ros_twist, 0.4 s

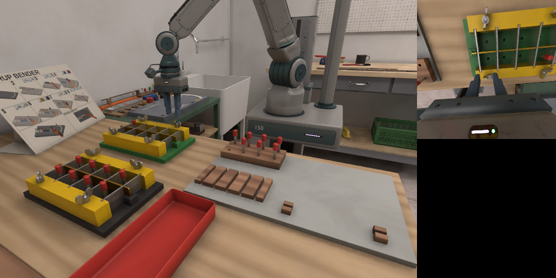R 387 -319 128, 0 -1 -100, -1 -100 1, 28. Base. Camera 1043 167 371, -81 -43 -40, -46 89 -3

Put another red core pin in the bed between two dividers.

twist: {linear: {x: -0.025, y: 0.227, z: 0.014}, angular: {x: 0.00, y: 0.00, z: 0.00}}
gripper: {position: 0.028}
cmd_vel: {linear: {x: 0.000, y: 0.000}, angular: {z: 0.000}}
